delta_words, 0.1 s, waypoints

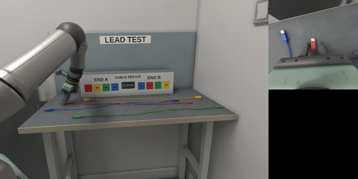R -403 319 916, -42 91 1, 2 0 100, 31. Camera 334, 0 27 96, 100 2 0

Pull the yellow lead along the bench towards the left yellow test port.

R up 2 tipaway 0
